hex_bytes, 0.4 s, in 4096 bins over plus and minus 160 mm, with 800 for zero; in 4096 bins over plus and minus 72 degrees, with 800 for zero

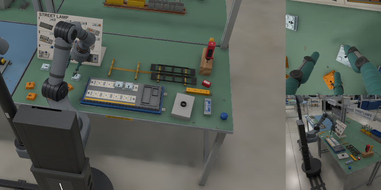R -380 1382 1378, -39 91 9, 66 21 73, 64. Base. Camera 1453, 3 76 65, 100 -3 0

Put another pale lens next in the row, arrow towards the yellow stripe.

7BA8288C980880A80C80E800800800
